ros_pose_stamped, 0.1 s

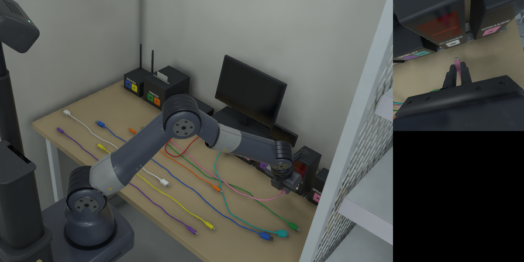R 582 -367 860, 42 0 -91, -1 -100 0, 13. Base. Camera -528 -834 1969, 62 48 -61, 66 -75 8
pose: {position: {x: 0.5819, y: -0.3668, z: 0.8604}, orientation: {x: 0.976, y: -0.007, z: 0.217, w: 0.001}}
gripper: {position: 0.0130}
base: {forward: 0.0000, left: 0.0000, turn_left: 0.000}

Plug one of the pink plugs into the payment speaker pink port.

pose: {position: {x: 0.5844, y: -0.3748, z: 0.8598}, orientation: {x: 0.976, y: -0.007, z: 0.217, w: 0.001}}
gripper: {position: 0.0030}
base: {forward: 0.0002, left: 0.0000, turn_left: 0.000}
